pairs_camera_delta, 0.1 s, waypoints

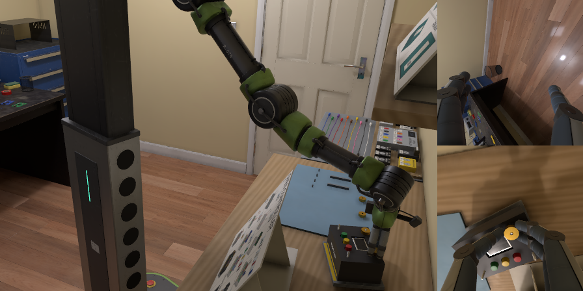R 415 272 1062, -3 91 41, -43 36 -83, 18, tips 0 -18 146, 12 17 147, -12 18 147. L -636 -127 1951, 2 40 92, -14 91 -39, 126, tips 0 75 145, 12 -74 147, -12 -74 147. Base. Camera 1620, 3 -91 -41

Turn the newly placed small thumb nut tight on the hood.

R: position x=+0 y=+1 z=+0 rotation rx=-0.4 ry=+11.3 rz=+5.1 grip=-16 thumb thumb_x=+0 thumb_y=+6 thumb_z=-3 index index_x=+0 index_y=-5 index_z=-2 middle middle_x=+0 middle_y=-6 middle_z=-2 | L: position x=+0 y=+0 z=+0 rotation rx=-0.3 ry=+0.1 rz=+0.0 | base forward=+0 left=+0 turn_left=+0.0
